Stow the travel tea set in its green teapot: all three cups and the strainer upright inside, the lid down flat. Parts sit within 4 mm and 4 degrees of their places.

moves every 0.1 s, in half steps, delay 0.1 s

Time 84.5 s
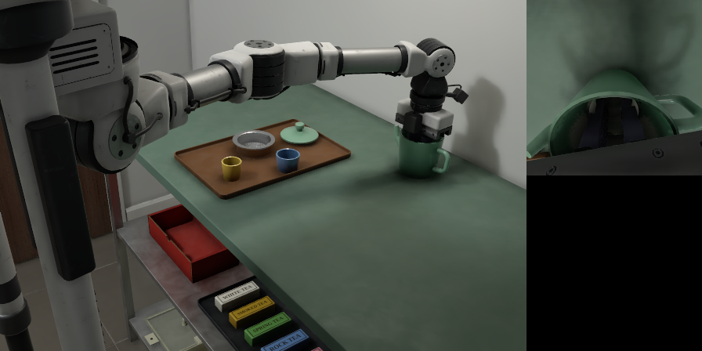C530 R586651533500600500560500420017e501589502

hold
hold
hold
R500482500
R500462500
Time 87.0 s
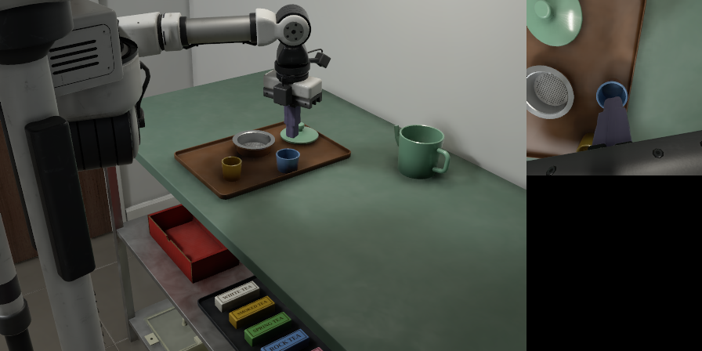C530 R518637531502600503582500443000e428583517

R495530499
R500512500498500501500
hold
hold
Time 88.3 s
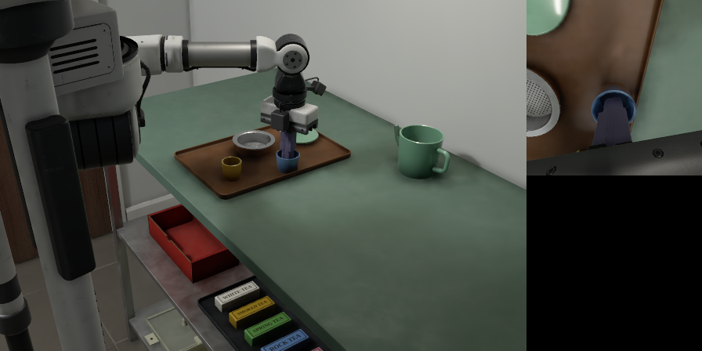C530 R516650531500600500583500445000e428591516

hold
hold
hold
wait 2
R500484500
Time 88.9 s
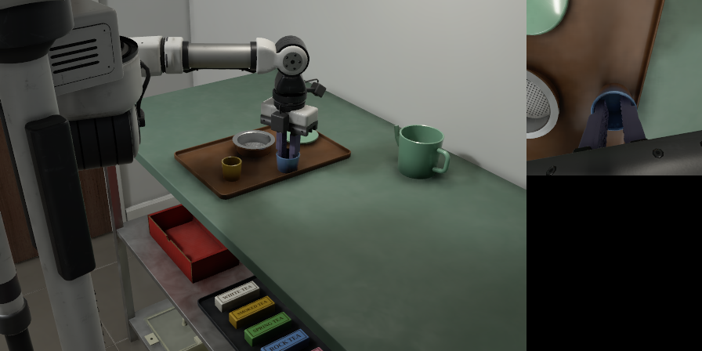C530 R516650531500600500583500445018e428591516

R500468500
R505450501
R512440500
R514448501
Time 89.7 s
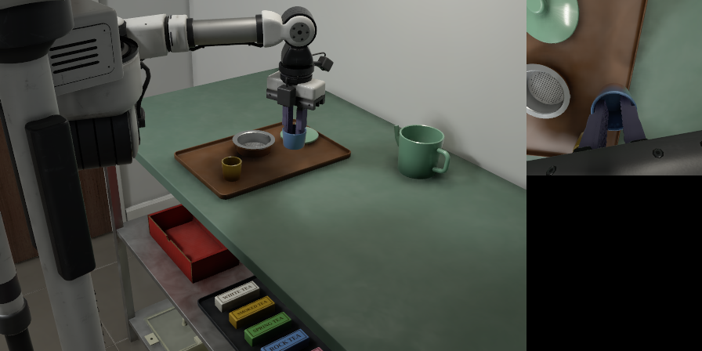C530 R519636531500600500583500445018e430583517

hold
R512488500
R526472501500502500500
R548456502500506500500
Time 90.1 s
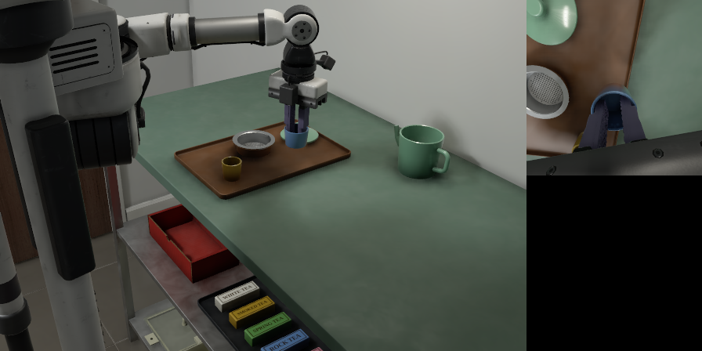C530 R521635531500600500583500444018e432583518

R565444504500510500500
R583444502500514500500
R592454502502516499500
R600468501502518499500
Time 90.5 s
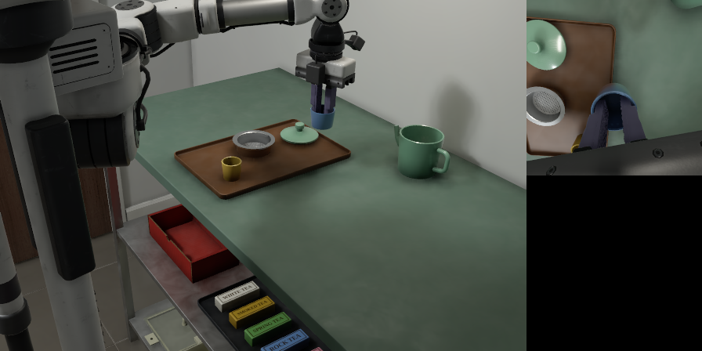C530 R536624531500600500578500438018e445577519

R604482504501518502500
R606492503501518502500
R606498503502516499500
R606500503502516499500
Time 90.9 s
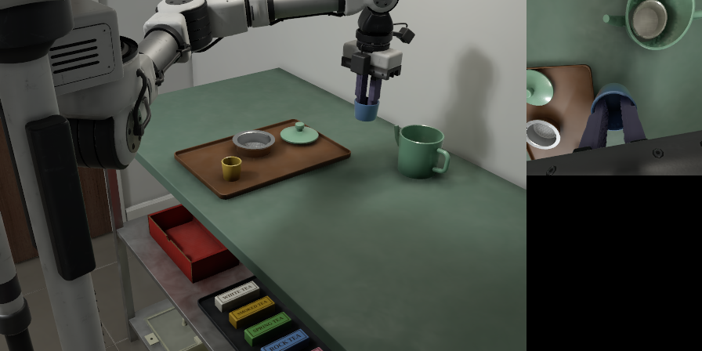C530 R558620532499600500569500428018e468574516

R604504504502514499500
R598514505502512499500
R585522503502510499500
R558526503
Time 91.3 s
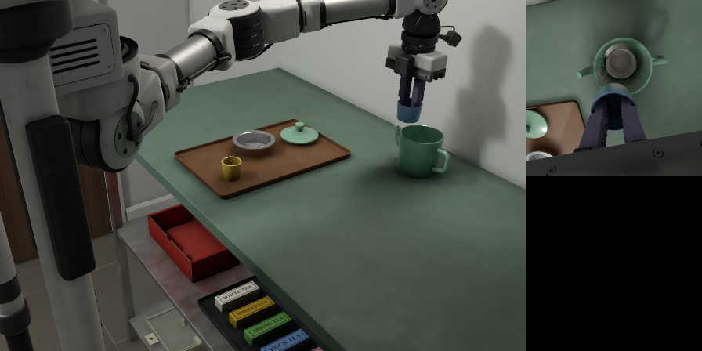C530 R580621532500600500562500421018e492574508

R532526502502502499500
R512518505
hold
hold
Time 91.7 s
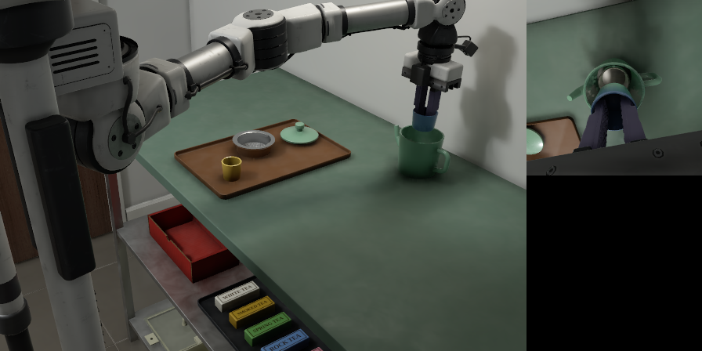C530 R586626532500600500560500420018e502576501

hold
R500518500
R500538500
R500556500
R500562500
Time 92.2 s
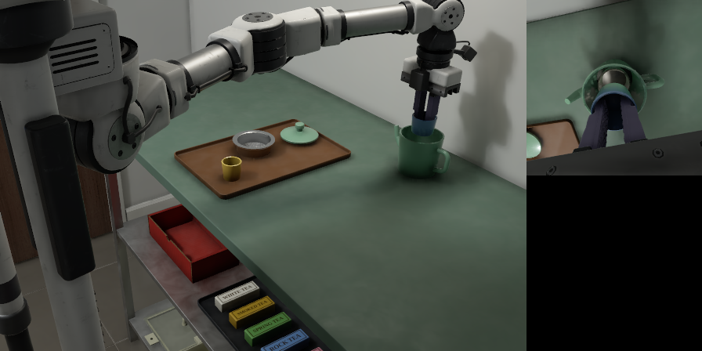C530 R586629533500600500561500420018e502578502

R500558500
R500548500
R500542500
R499540498500502500500
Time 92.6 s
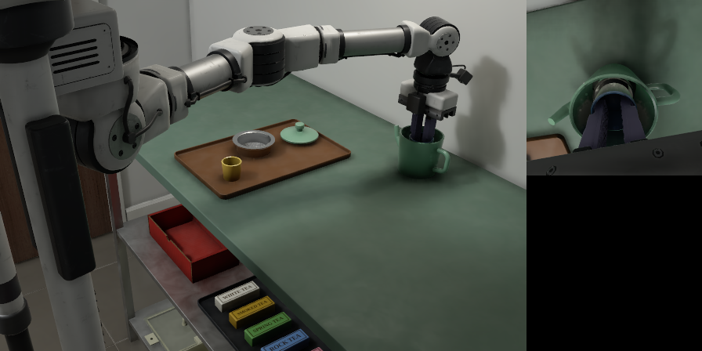C530 R587641533500600500561500420018e501584502

R500532500
R500522500500500500500
hold
hold
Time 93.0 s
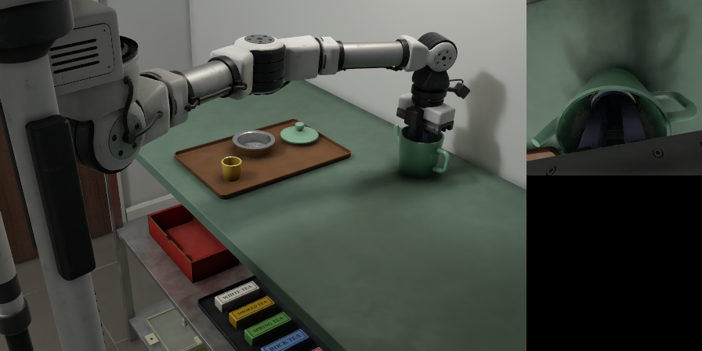C530 R587648533500600500560500420018e502587502

R500500500
hold
R500500500500500500491
R500500500500500500491
R500500500500500500491
hold
R500500500500500500493
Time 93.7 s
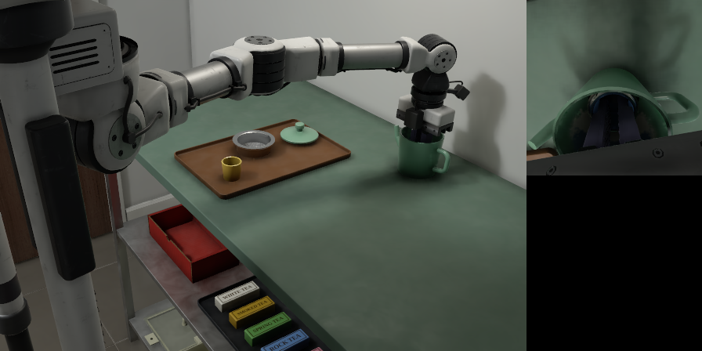C530 R586649532500600500560500420007e502587502

hold
hold
hold
hold
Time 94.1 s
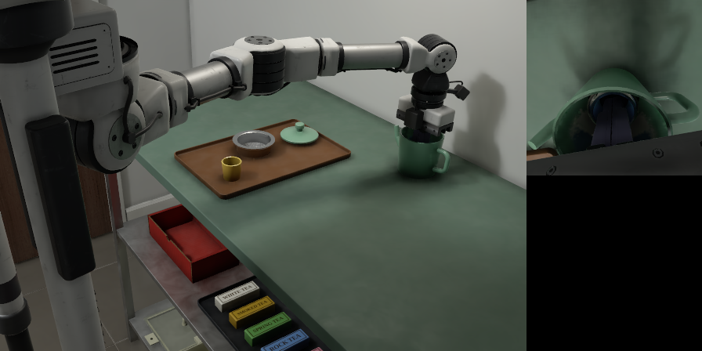C530 R586649532500600500560500420000e502587502

hold
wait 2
R500482500
R500462500
R500434500
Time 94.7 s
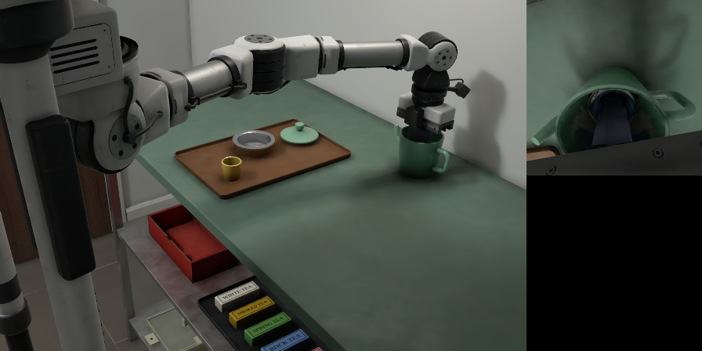C530 R587646532500600500560500420000e501587502

R498414501
R488404500502498496500
R476412498507496491500
R451444499511496487500e408482552
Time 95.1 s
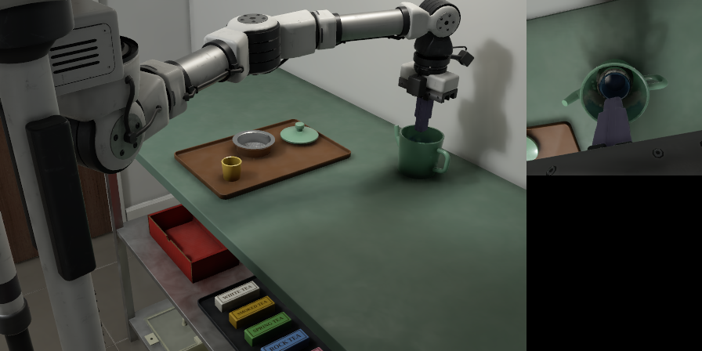C530 R586631532501600501561500420000e499578503

R428478496513494483500e378498560
R414496495516492479500
R405496493516490476500
R399496490518488475500
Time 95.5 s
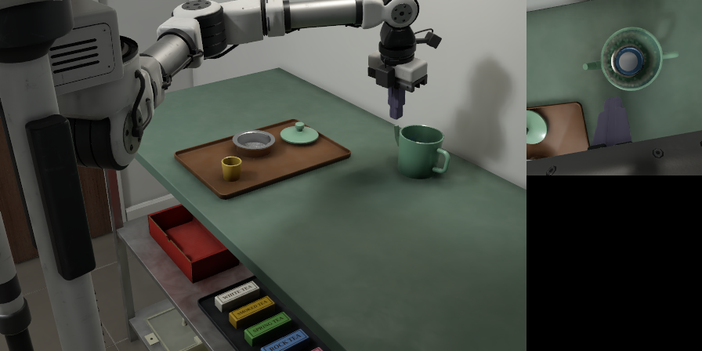C530 R569623531515598514565501424000e475576515

R397498491519488477500
R395500492516488484500
R395500492512486488500
R394504490504486495500
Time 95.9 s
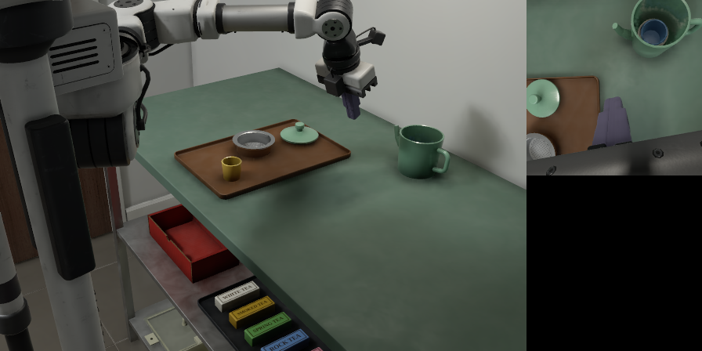C530 R547623529527592528572500430000e444576519

R391506488498486501500e404512482
R391510488492484507500e409512479
R390512486486480511500e419504476
R389514484480480514500
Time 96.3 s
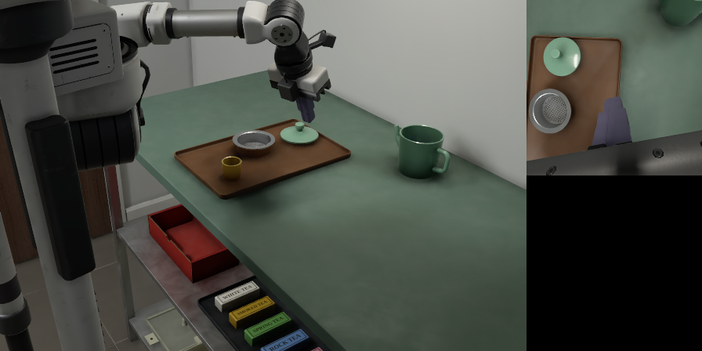C530 R524624527523593530579500439000e423577515

R389516484477480516500
R389520484474480515500
R393524484472480516500
R409536484474482515500
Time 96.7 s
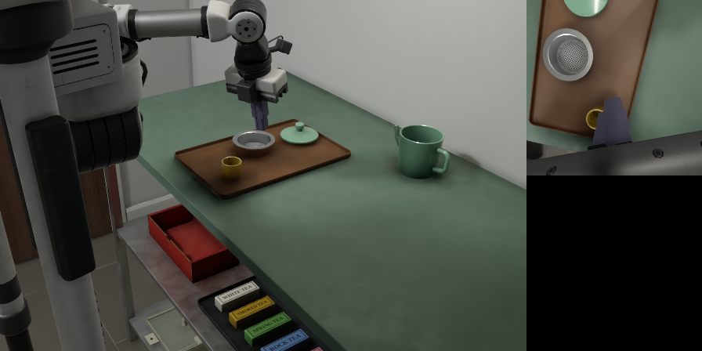C530 R500628523510598517587499452000e406578508

R432556487475484512500
R458560492480488509500
R482548497490494506500
R495528499495498503500
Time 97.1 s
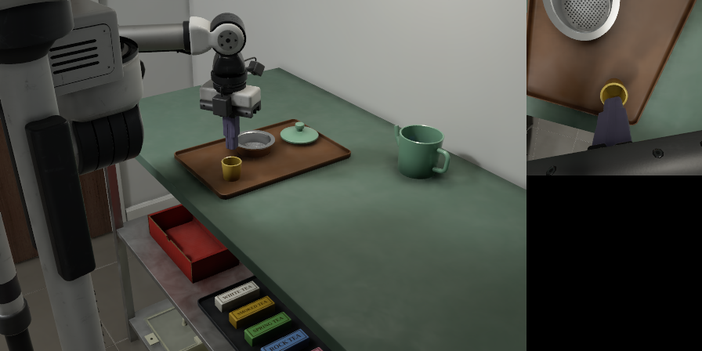C530 R487638521501600501592500461000e398582504

hold
R502502499
hold
hold
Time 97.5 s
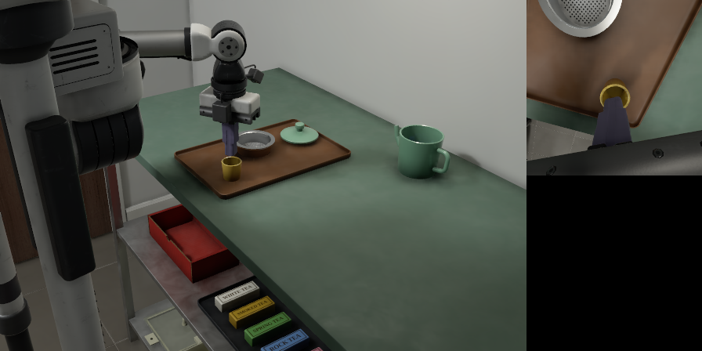C530 R487641520500600500592500461000e398584504

R500506500
R500516500
R501528497
R501534497
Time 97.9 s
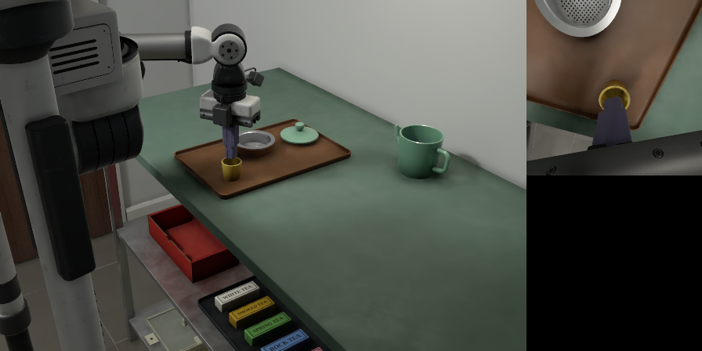C530 R487643520500600500592500461000e398584504

R500532500
R501524502500500500510
R500514500
R500506500
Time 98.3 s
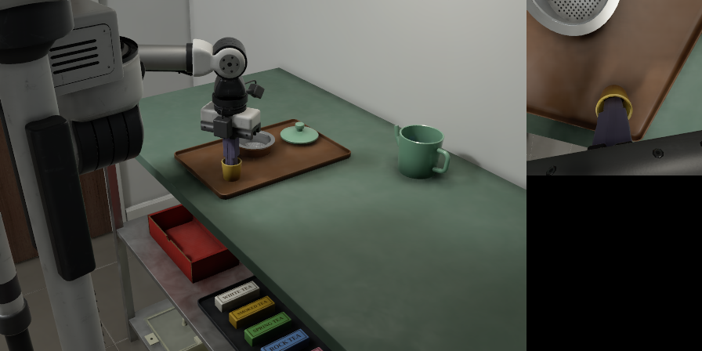C530 R487649520500600500592500461000e399587504

hold
hold
hold
R500484500
R500466500
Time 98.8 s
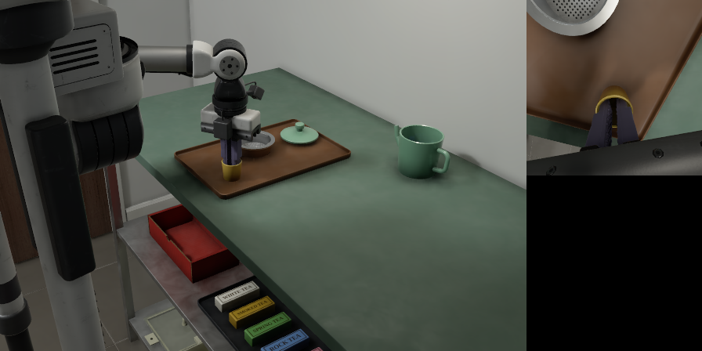C530 R487649520500600500592500461008e399588504

R505450501e505480504
R510442501e510478508
R514450501
R513466502
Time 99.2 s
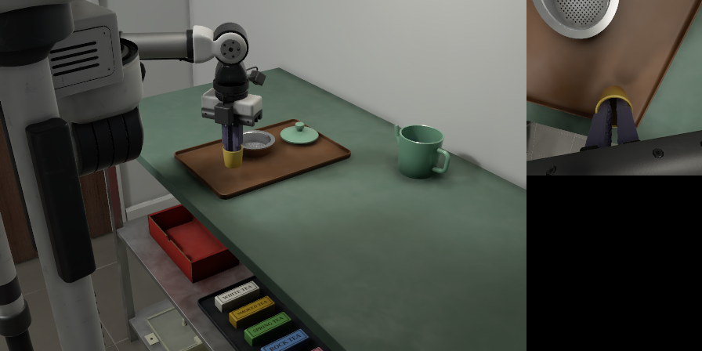C530 R488640520500600500592500461008e400584505

R508486502
hold
hold
hold
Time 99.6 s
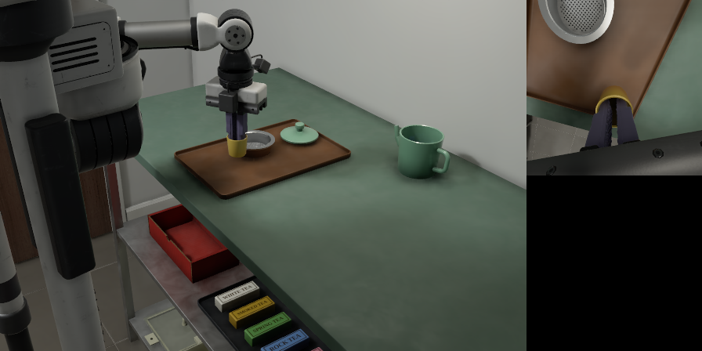C530 R490636521500600500592500461008e401582506

R514488501
R534476503500504500500
R558460508500508500500
R576452511500510500500
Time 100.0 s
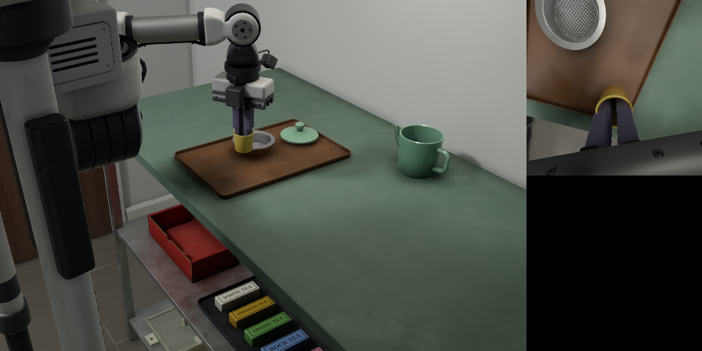C530 R495632521500600500591500459008e405580508

R590450512500514500500
R599454511502518499500
R607466511502520499500
R609476512500520500500
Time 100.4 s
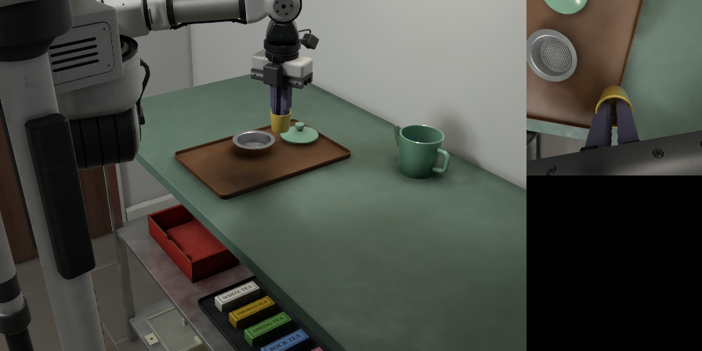C530 R515622524500600500586500449008e423574515

R610484514500520500500
R610490514502520499500
R610496514502520499500
R610500514502522499500
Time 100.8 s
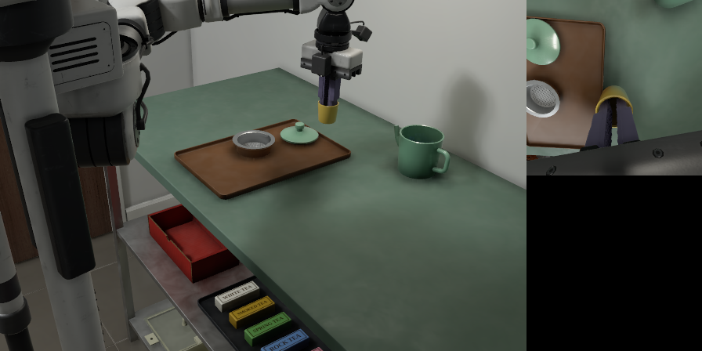C530 R538618526500600500578500437008e447571518

R610502514502520499500
R611504516502518499500
R611504516502518499500
R610506514503516501500
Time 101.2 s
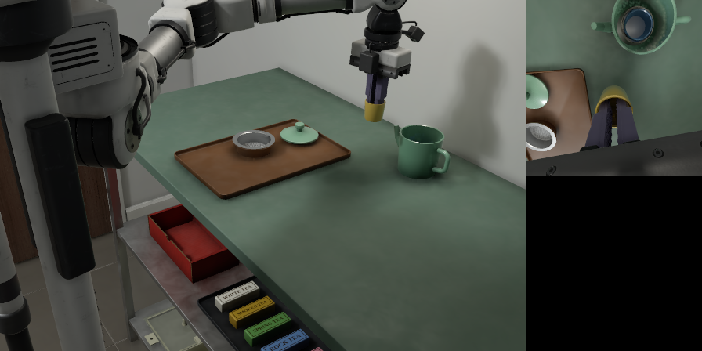C530 R562618529500600500568500426008e471571515

R603514514503512501500
R590522514502510499500
R563526512
R536526506502504499500
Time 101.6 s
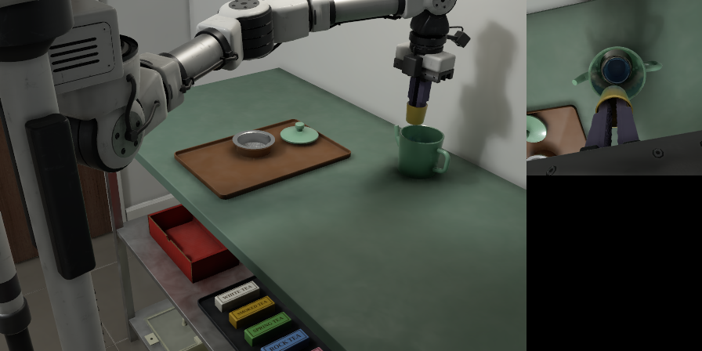C530 R583621532500600500561500421008e496572505

R515518505
hold
hold
hold
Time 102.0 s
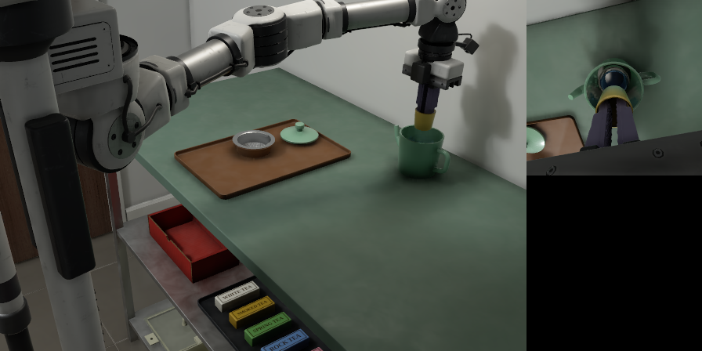C530 R586624532500600500560500420008e502574501

R501518502
R501538502
R500554500
R498558501
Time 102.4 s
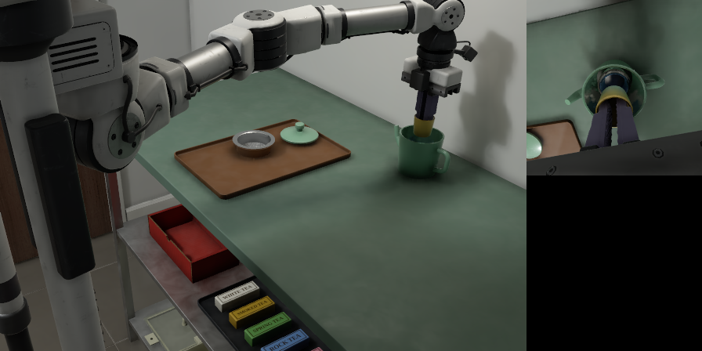C530 R587630533500600500560500420008e502576501

R498554501
R498546501
R500542500
R500540500
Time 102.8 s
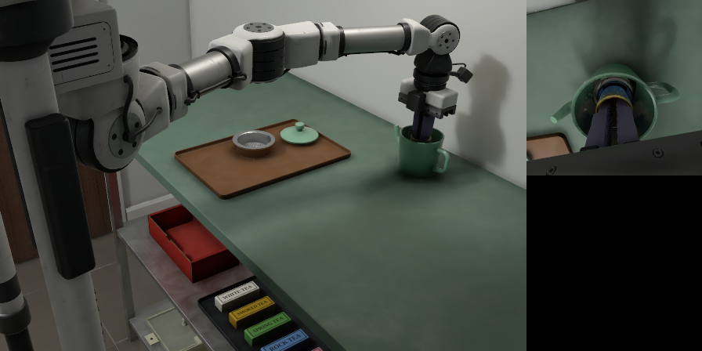C530 R586641533500600500560500420008e501582502

R500532500
R500522500
R500510500
hold
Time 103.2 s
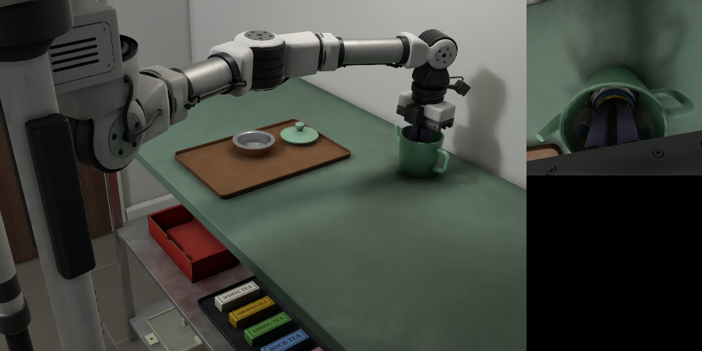C530 R586647533500600500560500420008e501585502

hold
R500500500500500500495
hold
hold
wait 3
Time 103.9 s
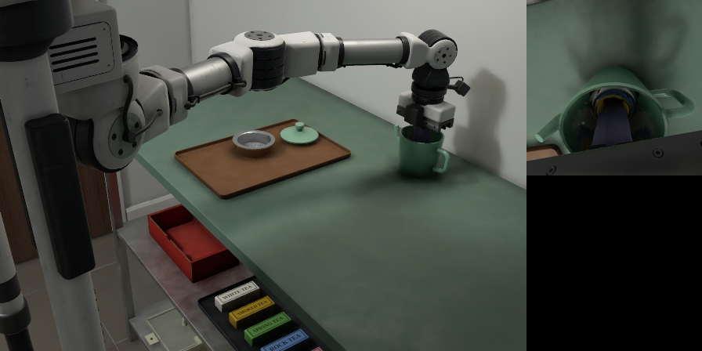C530 R586647533500600500560500420000e501585502

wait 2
R500482500
R500460500
R500432500
R497414499
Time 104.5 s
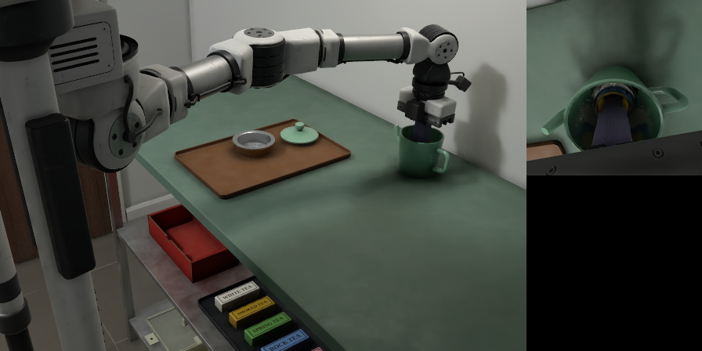C530 R586643533500600500560500420000e501583502

R479412503502498499500
R454428509501494497540e439470534
R425458514501492495540e403486552
R403484517503490494540
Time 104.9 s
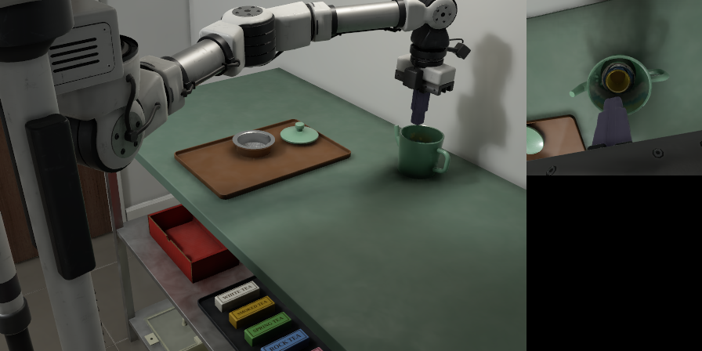C530 R582626533501600501562500421000e495575506

R394496516505488492540
R394498516507486491540
R394500516508484490540
R393502519510482489540
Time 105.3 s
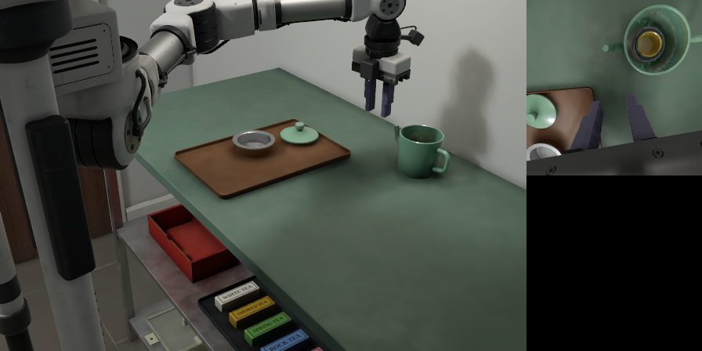C530 R560623537507600506568500427038e468574517

R392504517510480489540
R394506516511480491540
R394510516513480490529e377512489
R394512516513480490500
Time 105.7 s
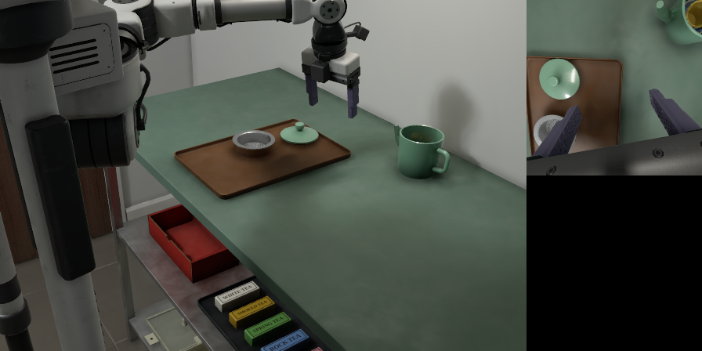C530 R537624540513598516578500437095e441574518

R393514515511480491500
R393516515512480493500
R394522514514480492500
R401530514514482492500
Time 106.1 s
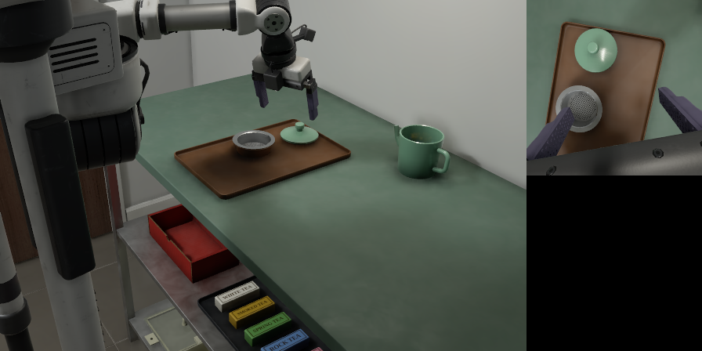C530 R514627544516595528586500450110e416577513

R423550520511484496500
R449566521510486497500
R477562516508490498500
R494542510
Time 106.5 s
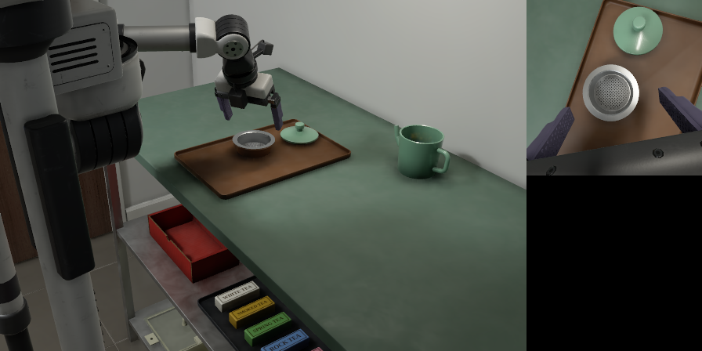C530 R497637548517591539592500461110e400583505

R500520504
R501506502
R500500500500498500500
R500500500
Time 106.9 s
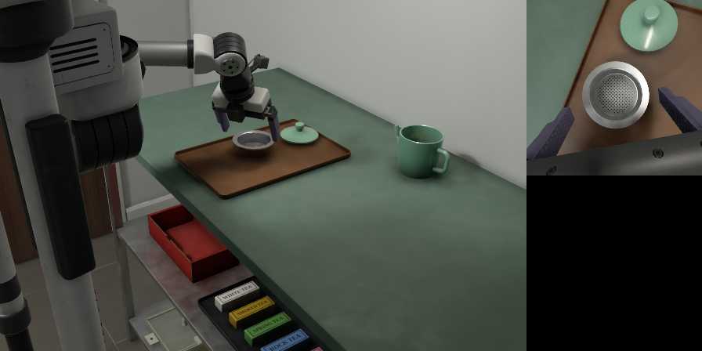C530 R496643549516590541593500463110e399586504

R500500500500500500500
R500502500
R503510505
R506520510
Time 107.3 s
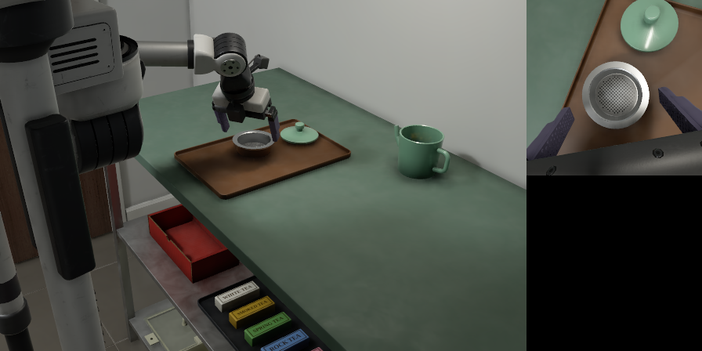C530 R496643549516590541593500463110e400586505

R505528513
R506530515
R504526511
R502520508
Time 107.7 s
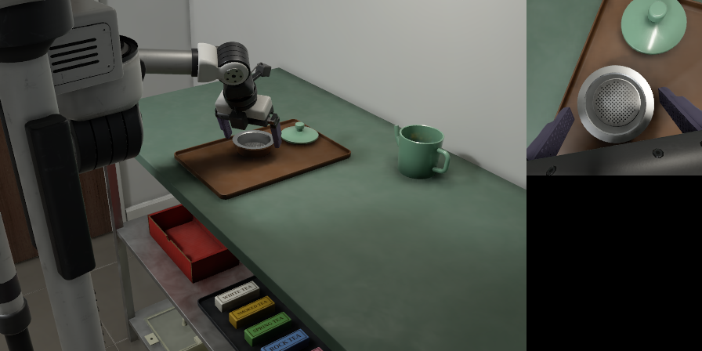C530 R498649552516590541593500463110e401589506

hold
R503502501
R501500502500500500478
R500500500
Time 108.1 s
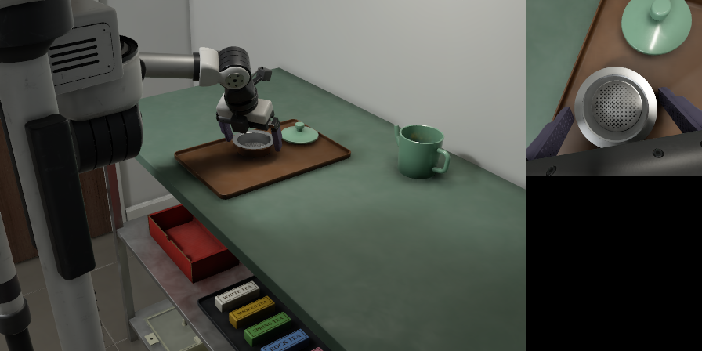C530 R498651553516590541593500463110e402590506

hold
hold
hold
hold
R500500500500500500493
R500500500500500500504
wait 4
R500484500
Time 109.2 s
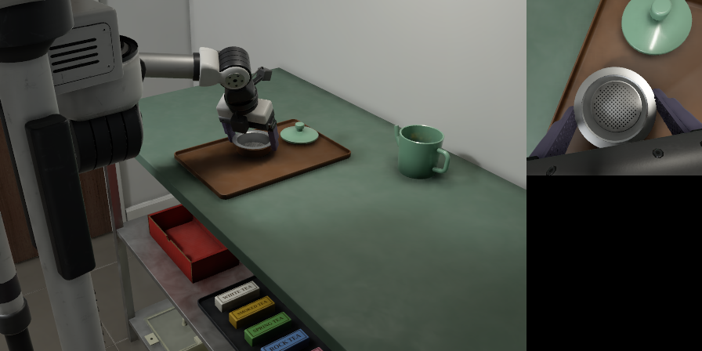C530 R498651553516590541593500463093e402590506

R501466502
R506448499
R511442498
R515450498
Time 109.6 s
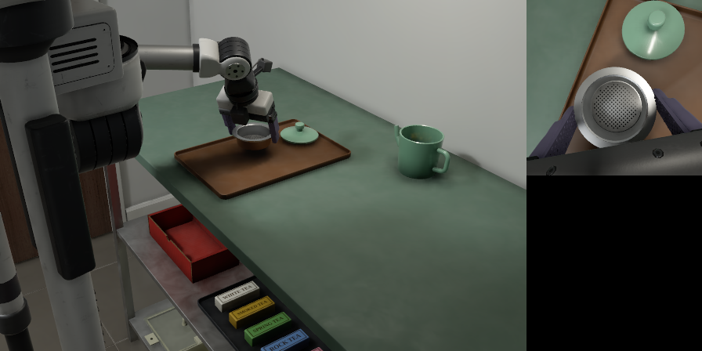C530 R498644553516590541593500463093e402587506

R513466499
R508484498
hold
hold
